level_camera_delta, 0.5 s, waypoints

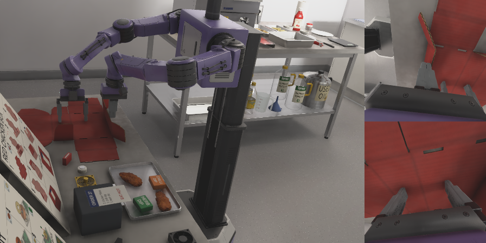R -356 745 1420, 11 94 -32, 94 0 34, 92. L -191 680 1375, -1 100 0, -94 -1 -33, 0. Base. Camera 1603, 6 44 90, 99 -13 0

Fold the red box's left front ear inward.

R500512498500500500502 L608488449498500507557 B500500500
